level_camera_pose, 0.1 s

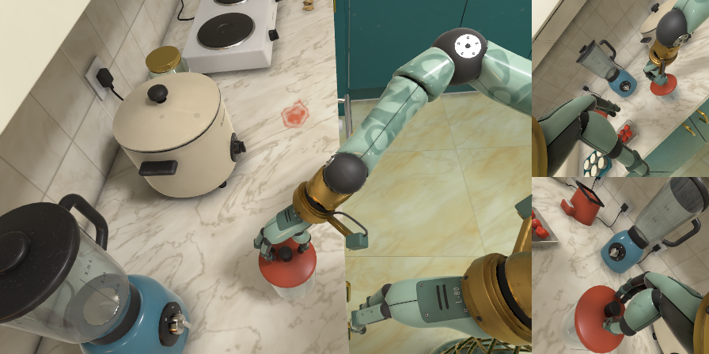R -68 574 268, -4 100 -1, -99 -5 -12, 37, tips 13 15 105, 18 64 105, 3 64 105. L 78 424 108, 0 100 0, 100 0 -8, 81, tips 13 10 103, 18 -89 104, 3 -89 105. Camera 702, -14 79 59, 98 18 0
R483643317496600499401495488037t500500500i500500500m500500500 L519606277500600500600500492081t500500500i500500500m500500500

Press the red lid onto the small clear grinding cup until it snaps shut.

R484636317495600499401495488043t500498500i499502500m501502500 L520606277500600500600500492081
